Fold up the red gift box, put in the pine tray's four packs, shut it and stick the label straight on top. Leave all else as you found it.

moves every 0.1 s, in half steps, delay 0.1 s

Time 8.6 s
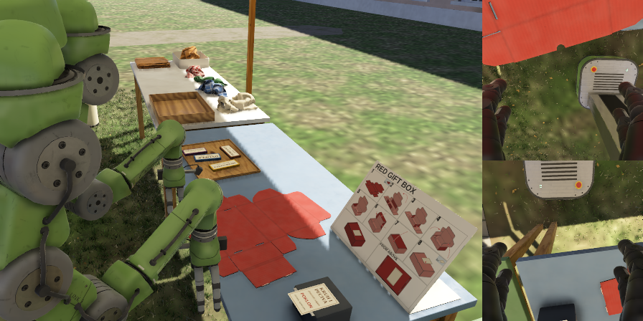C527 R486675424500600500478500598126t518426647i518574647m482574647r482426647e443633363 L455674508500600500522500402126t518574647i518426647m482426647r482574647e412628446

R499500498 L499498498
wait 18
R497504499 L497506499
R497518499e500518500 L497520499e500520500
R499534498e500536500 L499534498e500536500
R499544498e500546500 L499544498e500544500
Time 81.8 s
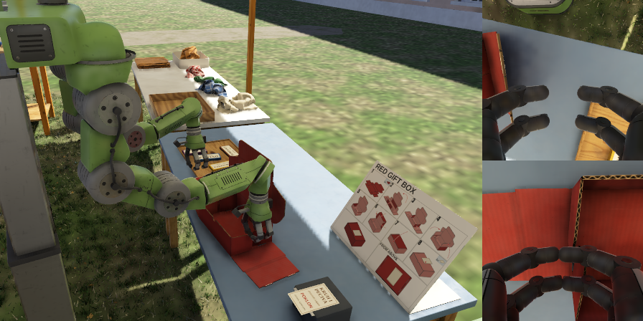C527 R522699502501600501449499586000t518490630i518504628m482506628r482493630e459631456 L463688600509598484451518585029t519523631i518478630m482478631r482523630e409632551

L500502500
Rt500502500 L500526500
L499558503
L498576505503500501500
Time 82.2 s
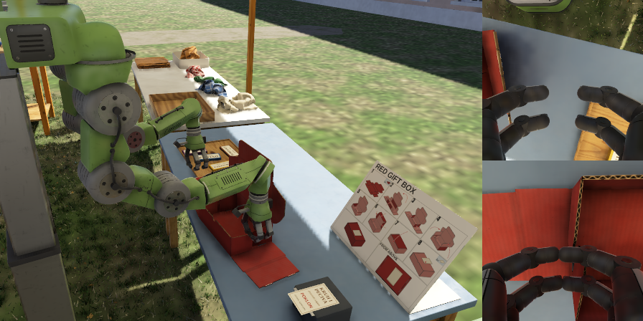C527 R522699502501600501449499586000t518490630i518504628m482506628r482493630e459631456 L463690600509598485450518585029t519523631i518478630m482478631r482523630e408633551

L498578505
Rt500501499m500501500 L507552489504500499500
L516516469
L530478447497500497500
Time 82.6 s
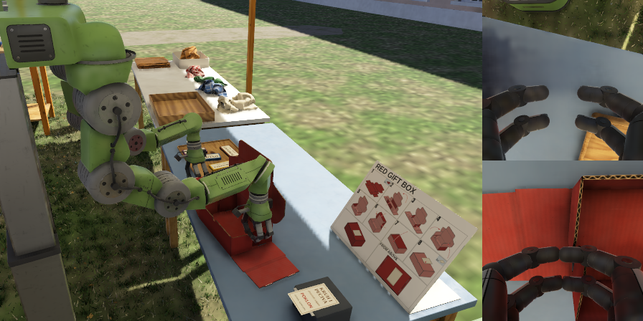C527 R522699502501600501449499586000t518491630i518504628m482506628r482493630e459631456 L463705601508599485450517585029t519523631i518478630m482478631r482523630e409636551

Rm500500501 L538452433489500493500
Ri500500501 L553444411483500489500
R496512495 L563448391478500487500
Rm500499501 L563464391481500490500
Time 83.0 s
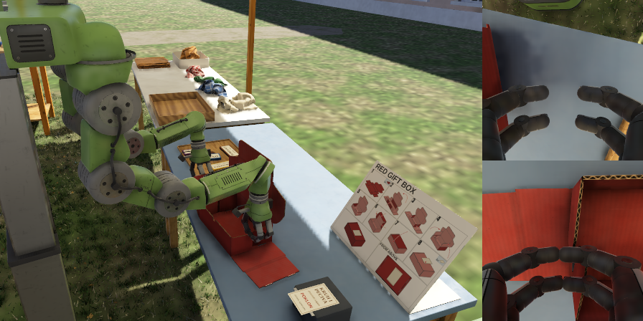C527 R522699502500600501449499586000t518491630i518504628m482507628r482493630e460631456 L471697587513597480451524584029t519523631i518478630m482478631r482523630e408636545

L557482403e508504476
Re501500502 L548490419i500499501e510508480
L540492433i500499501
L531498449497500499500
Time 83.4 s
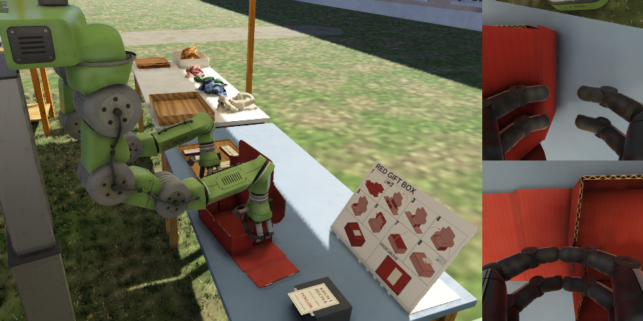C527 R522699502500600501449499586000t518491630i518504628m482506628r482493630e459631456 L483693566517595473452532581028t519523631i518478630m482478630r482523630e409636540

L523510458
L518520466i500498501
L514526474500500500500
L508530482511500507500i500496502m500497501
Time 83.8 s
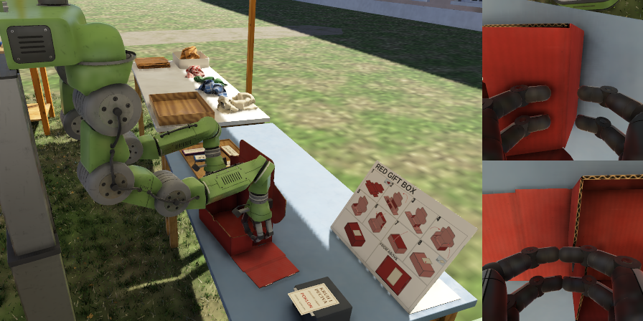C527 R522699502500600501449500586000t518491630i518504628m482506628r482493630e459630456 L489694557518594472452533581026t519523631i518480629m482479629r482523630e411636537

L503530490524500515500i500495503m500497502
L500536494532500518500i500495503m500497502
L501540496533500520500i500496503
Rr500502499 L501542496529500517500
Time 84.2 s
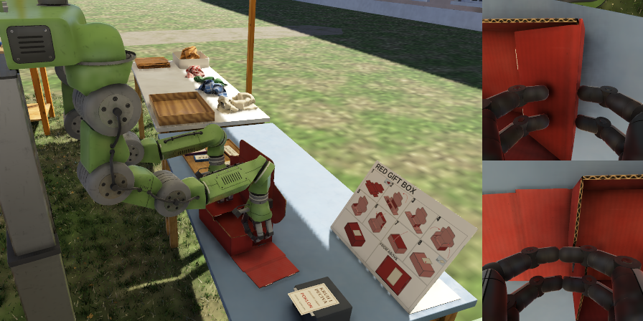C527 R522699502500600501449499586000t518491630i518504628m482506628r482493630e460630456 L490700555510598485450518585030t519523631i518477631m482477630r482523630e413637535

L499542498523500511500r500499501
L497540499513500506500i500501500m500501501
Rm500499501 L496534499t499497499i500504498m500503499r500497499
L496526501503500501500t500489495i500517491m500516492r500485492
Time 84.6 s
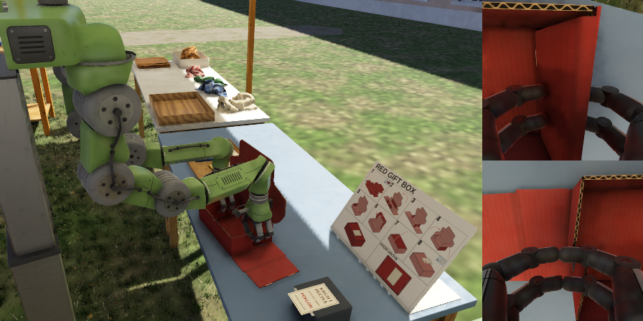C527 R522699502500600501449499586000t518491630i518504628m482506628r482493630e460630456 L490708555501600500449500586033t519524631i518475632m482475631r482524631e416638533

L497520503t500482491i500527484m500526485r500475485
L497512503t500481489i500528482m500528482r500472482
Rt500501500i500501501 L497510503t500483492i500522487m500522487r500476486
L498504505t500487495i500516494m500516493r500481490
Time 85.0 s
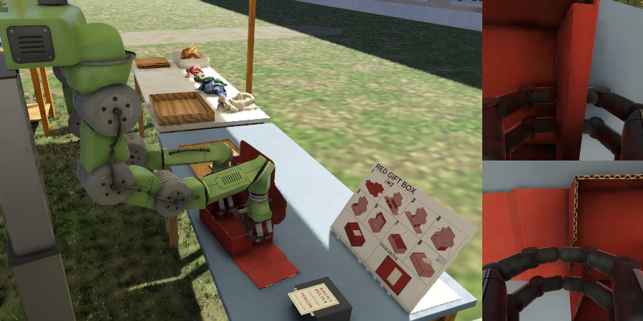C527 R522699502500600501449499586000t518491630i518504628m482506628r482493630e459631456 L489712556500600501449499586006t519512625i518490624m482490623r482512624e416638533

L496506508
Ri500500501 L494508508t500488494r500481489
L494510508i500517491m500518490r500481487
L494512508
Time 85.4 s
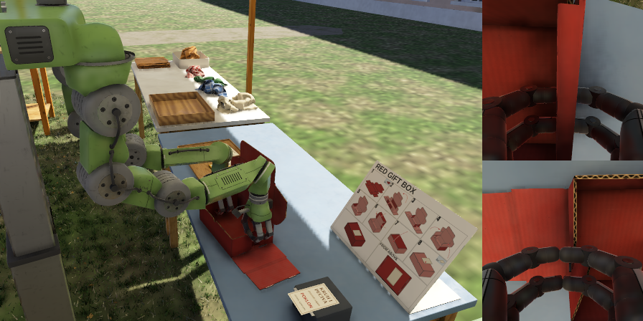C527 R522699501500600501449499586000t518491630i518504628m482506629r482493630e460630456 L489711556501600501449499586005t519510627i518489626m482489626r482511626e416638533

hold
Lt500489492i500519488m500519488
hold
L494512508
hold
L493512509
R488512515 L485512522
R478512533r500503499 L474512541t499490493i500517490m500516490r500483489
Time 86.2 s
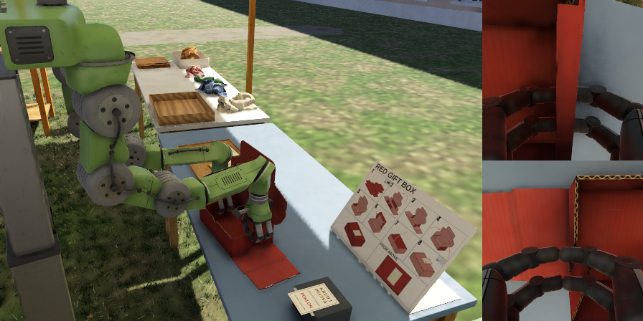C527 R521699502500600501449499586000t518491630i518504628m482506629r482493630e460630456 L489711557501600501450499586006t519511627i518489626m482489626r482511626e416638533

R479512531 L475512537t500496497i500508496m500508496r500492496
L482512521t500501500i500501500m500501500r500499500
Li500499500m500499500r500501500
Ri500499501 Lt500502500i500499500m500499500r500502500
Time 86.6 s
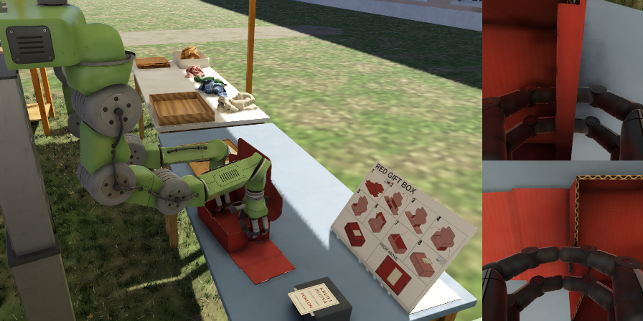C527 R519699507500600501449500586000t518491630i518504628m482506629r482494630e459630458 L486712562501600501449500586006t519511626i518488626m482488626r482510626e415639534

Lt500503500i500498500m500499500r500503500
Lt500505501i500496501m500496501r500506501
Rt500502499 Lt500508503i500492503m500492503r500508503
Li500490504m500490504r500508503
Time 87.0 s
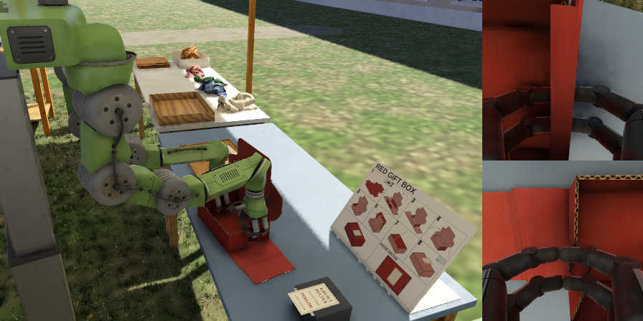C527 R519699507500600501448499586000t518491630i518503628m482506629r482494630e459630458 L486713562500600501449499586014t519515627i518485626m482485626r482514627e414639534

Ri500500501 Lt499505503m500490505r500506503
Lt499503501i500497502m500497502
Lr500502501
Lt500501500
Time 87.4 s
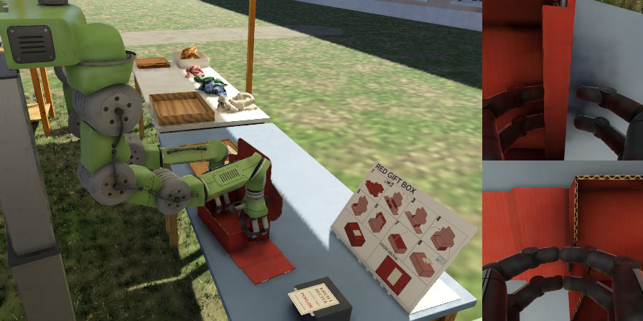C527 R519699507500600501449499586000t518491630i518504628m482506629r482494630e459630458 L485713563500600501449499586029t518522630i518477630m482476631r482521630e414639535

hold
Lm500501500
hold
L499498498
Rt500501500 L501474497
L502444495
L504418492
Rt500501499 L504406488
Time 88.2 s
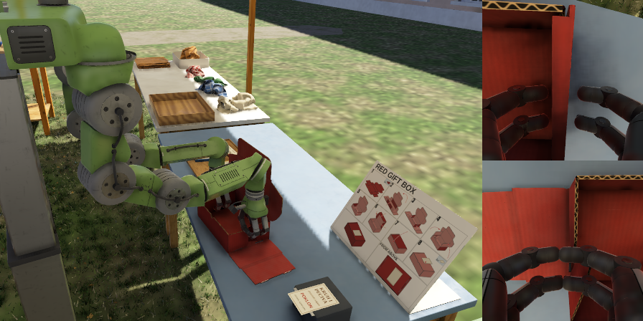C527 R519699507500600501448499586000t518491630i518504628m482506629r482494630e459630458 L486707562501600501449499586029t519522630i518477630m482477631r482522630e414638534

L514428474
L525468457
L521498465
L509514484
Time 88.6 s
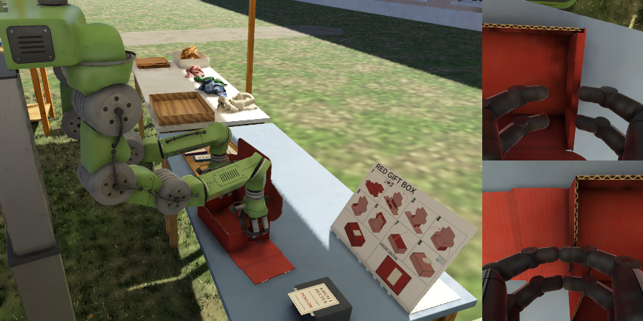C527 R519699507500600501449499586000t518491630i518504628m482506629r482494630e459630458 L489694557501600502449499586029t519522630i518477630m482477631r482522630e415635533

Rm500498500 L501522496
L500520500
L497522499r500501501
L497526499t500502503
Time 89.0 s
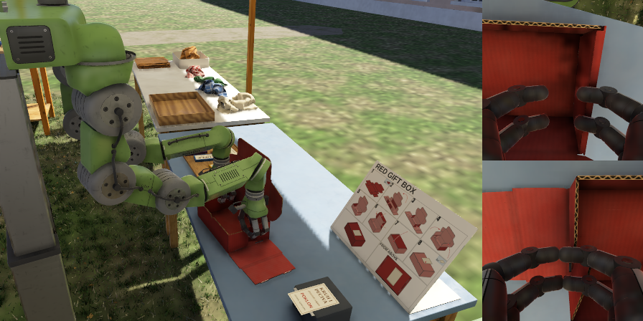C527 R519699507500600501449499586000t518491630i518504628m482506629r482494630e459630458 L490696555500600502449498586028t519521629i518477630m482477631r482521629e416635532

L497526499r500503502
Lr500503503
L497526499t500503505r500504503
Lr500504504
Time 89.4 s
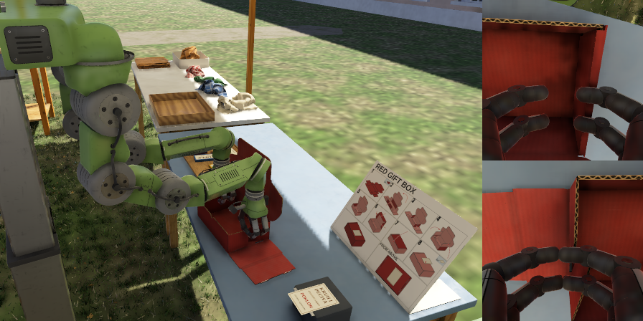C527 R519699507500600501449499586000t518491630i518503628m482506629r482494630e459630458 L490696555500600503449497586028t519521628i518477630m482477631r482521629e417635532

Lt500504506
Rm500499500
R497510499r500502499 L496526501t499504506r500505504
R499486496501490502500t500497500i500505502m500504501r500497500 L496522501t499504506r500505504
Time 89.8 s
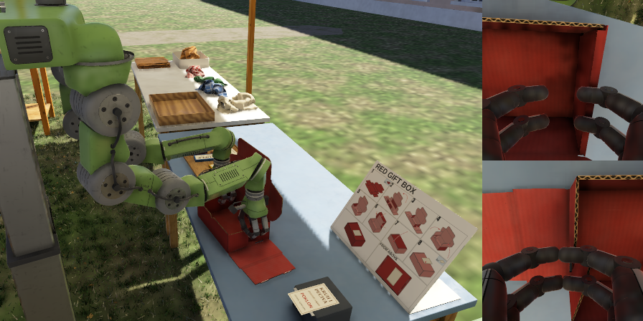C527 R519699506500600501449499586000t518491630i518503628m482506629r482494630e460630458 L490696555500600504449497586028t519522628i518477630m482477631r482521629e417635532

R503456490503476503500t500487502i500518503m500516502r500485501 L496516501t499504507r500505505
R523442464506464506500t500479501i500526502m500525501r500475500 L496514501
R545452429507454508500t500481501i500524501m500523500r500477500
R551484403511454513500i500515500m500514500 L495518504
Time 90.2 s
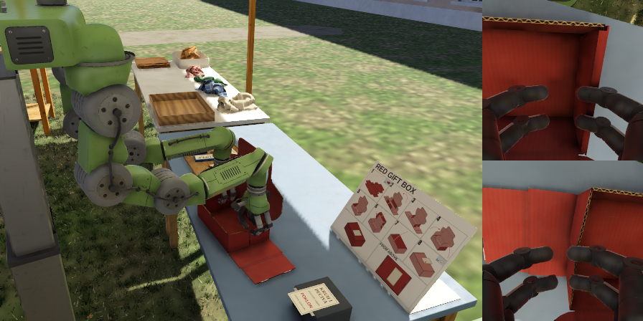C527 R520692503498600503437496577022t518479631i518517631m482519631r482482631e459628456 L490696555499600503449497586029t518522632i518477630m482477631r482523632e417635532

R545516395515460518500t500496500m500505500r500494500 L494518506t500504504r500503502
R535544396514464522500i500502500r500499500 L492518507r500503501
R529560403514468522500t500501499 L490518508t500504503
R519566421511476519500i500499500m500499500 L492518507
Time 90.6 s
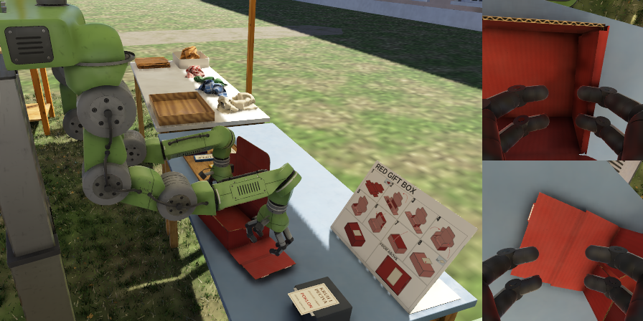C527 R529693481483598511418480553048t518468631i518532631m482532631r482468631e467628449 L490696556500600503449497586029t518523632i518477630m482477631r482523632e417635533

R511564443507482514500r500501500 Lt500503502r500502500
R504562471502490506500
R500560494500496500500t500501500i500499500m500499500r500501500
R492542513 Lr500501500
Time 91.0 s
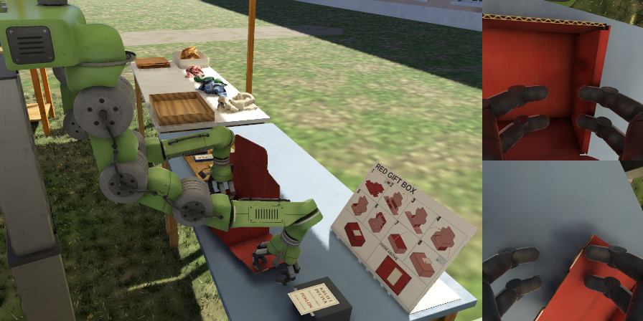C527 R531707468470594514414467539046t518469630i518531631m482531631r482469631e477630446 L490696556499600503449497586030t518523632i518477630m482477631r482524632e416635533

R487518524 Lt500502502r500501500
R482504528 L499502492
R480502528 L508488476
R486502520 L524496453r500500499
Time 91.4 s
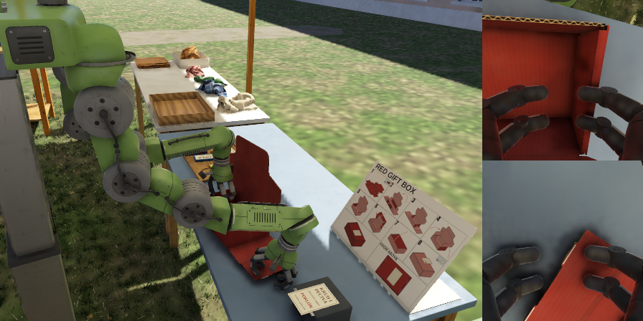C527 R530712471471595513414468539045t518469630i518531631m482531631r482469631e476631447 L490696555499600502449498586030t518523632i518477630m482477631r482524631e416635533

Rt500500501 L537518436t500499499r500499499
Rr500501500 L528558448t500498498
R494500500500500500500 L512590474r500499500
R488494508493500486500 L500592494
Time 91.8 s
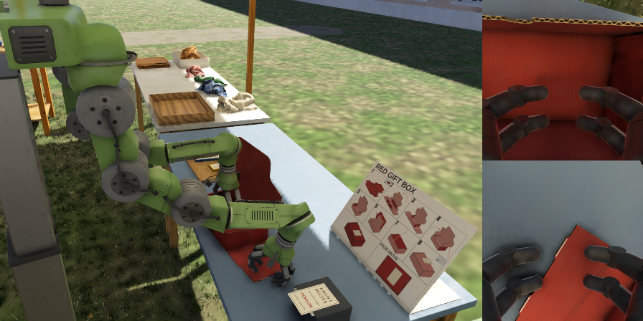C527 R529712474471595513414468539045t518469631i518531631m482531631r482469631e475632448 L496700545499600502449498586030t518524632i518477630m482477631r482523630e420634530

R483484517487500469500 L498574501
R481460519487500471500 L495544504
R483438519 L494516502
R486426526 Li500500501
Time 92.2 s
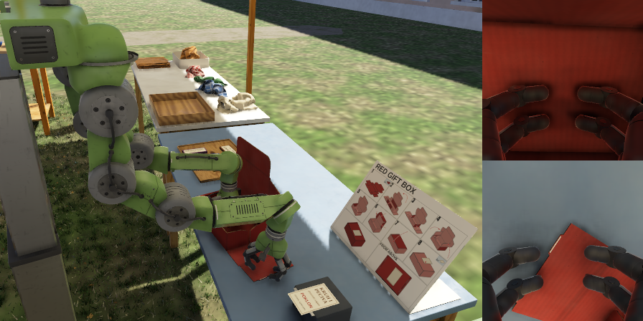C527 R527709476486599506410485540045t518469631i518531631m482531631r482470631e463635447 L497715544500600501449499586029t518522630i518477630m482478630r482522630e423636530

R481424536
R474424547 Li500500502
R467426556 Lr500500501
R459434570 Lm500499502
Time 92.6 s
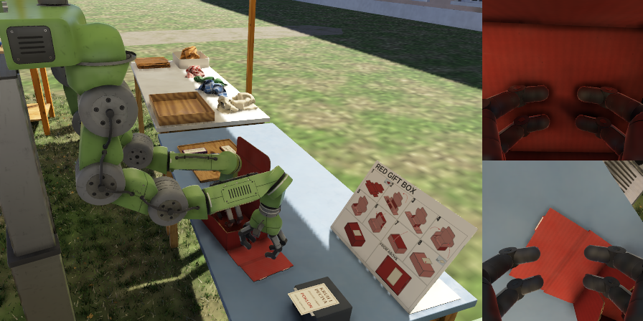C527 R523693483488599506410487541045t518469631i518530631m482531631r482470631e459630449 L497715544500600501449499586028t518522630i518478629m482478630r482523630e422636530

R452444579
R448458586
R448472586t500503500i500498500m500498500r500502500 Li500499503
R477486542t500506500i500495500m500495500r500505500 Lr500500501
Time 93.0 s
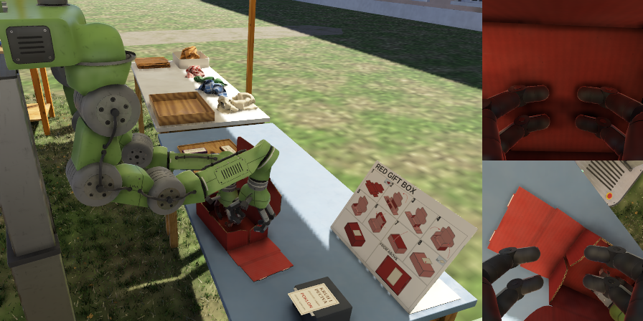C527 R513681498488599505410487541045t518469631i518530631m482531631r482470631e457625453 L497715544501600501449499586028t518522630i518478630m482478630r482523630e423636530

R514496480i500495500m500495500r500505500 Lt500501502m500498502
R549500434503510501500t500504500i500495500m500495500r500505500
R570502416503520501500i500496500m500495500r500504500
R580504414501534504500t500502500i500497500m500497500
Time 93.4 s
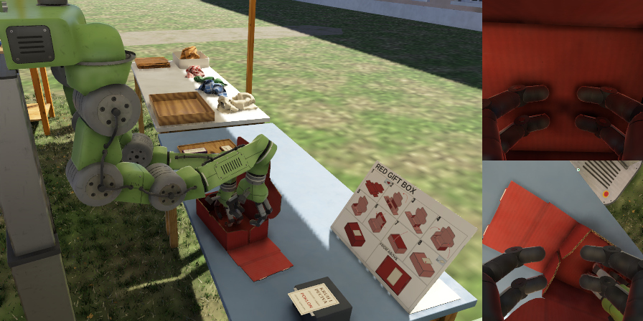C527 R515679498488599506411486543035t518475631i518526631m482526631r482474631e458624453 L497715544501600501449500586028t518522630i518478630m482478630r482522630e422636530

R586506419501548504500t500499499i500498499m500498499r500502499e547498483 Lt501501502i500498503
R581516418501554502500t500505497i500489496m500490496r500511496e544506480 Lr500500501e497508499
R572528417500552500500t500501500i500499500m500499500r500501500 Lm500497502
R558536424500546500500t500504499i500493498m500493498r500507498
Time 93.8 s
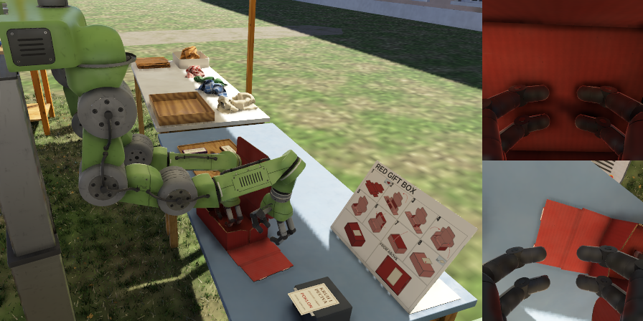C527 R532681480487598512429482568029t518477630i518521630m482521630r482479630e467624449 L497715544501600501449499586028t519522631i518478630m482478631r482522631e422637530

R543536436499538498500t500499501i500505502m500505502r500495502
R524524460499524496500
R507510485m500505502
Lt500502501i500497503
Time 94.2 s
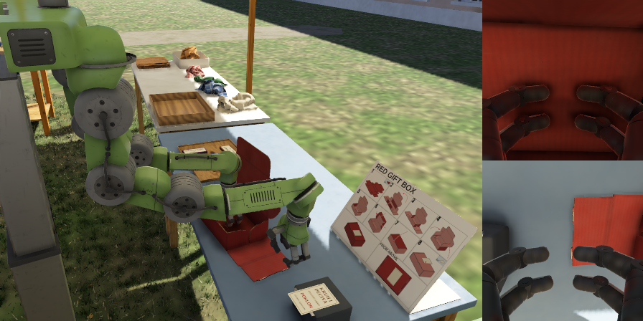C527 R542688466491598516449482584026t518478630i518520630m482520630r482480630e472626444 L497714544501600501449499586028t519522631i518478630m482478631r482522631e422637530

hold
hold
hold
R487494505501474502500t500496500i500504500m500504500r500496500 Lt499502501m500496501
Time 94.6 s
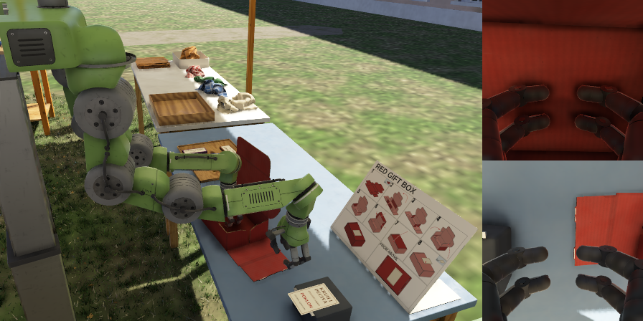C527 R542688466492599515450483585029t518478630i518522631m482522631r482478630e471626444 L497715544501600501449499586028t519522631i518478630m482478631r482522631e422637530

R473490508501446504500t500492501i500508500m500508500r500492500 Lr500501500
R459494510501434504500 Lm500496502
R452504513501434504500t500495500 Li500496504
R455526512501448504500 Lr500501501
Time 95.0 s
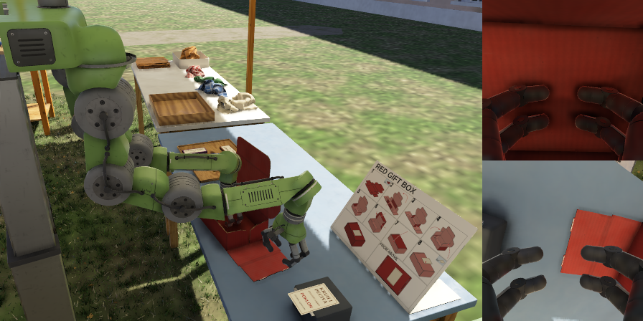C527 R537687467486598512426481565041t518471631i518528631m482528631r482472631e470626445 L497715544501600501449499586028t518523630i518478630m482477630r482523630e422637530

R465548508501466504500
R480572505501484502500 Lt500501502
R494584502
R500586500 Li500495504
